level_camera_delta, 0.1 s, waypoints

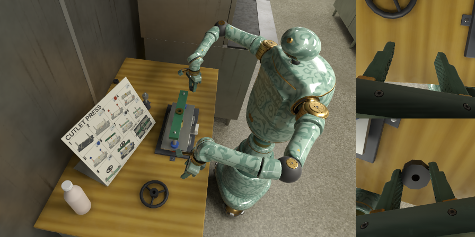R 119 992 1116, 0 100 0, -45 0 89, 37. L 60 932 506, -33 94 9, 28 1 96, 58. Base. Camera 2051, 2 76 65, 100 -3 0

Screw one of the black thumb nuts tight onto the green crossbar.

R484428476500415500463 L500500500500501500500 B500500500
